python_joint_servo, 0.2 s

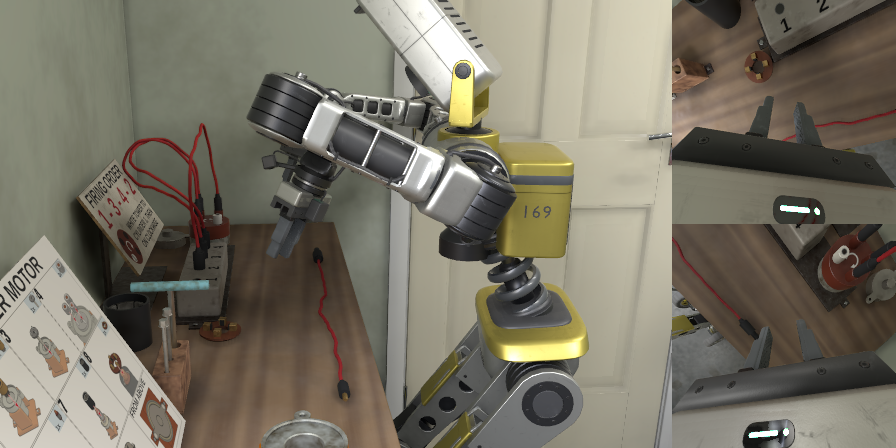R joints 61 91 -49 123 -78 73 -41, 382 -319 952, 33 31 -89, 92 -32 23, 35. L joints 118 14 -105 122 -92 82 79, 361 27 931, 41 11 -91, -40 -87 -29, 30. Torso joints 327. Base. Camera 178 1226 1351, 7 -95 -29, -100 -7 0
right.servo_j([1.061, 1.594, -0.855, 2.150, -1.361, 1.275, -0.716])
right.gripper.move(0.035)
left.servo_j([2.060, 0.241, -1.835, 2.136, -1.613, 1.433, 1.380])
left.gripper.move(0.030)
torso.move(0.327)
base.move(0.000, 0.000, 0.000)

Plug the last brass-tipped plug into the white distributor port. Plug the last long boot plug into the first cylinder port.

right.servo_j([1.082, 1.524, -0.829, 2.221, -1.464, 1.441, -0.650])
left.servo_j([2.071, 0.348, -1.841, 2.211, -1.512, 1.441, 1.222])
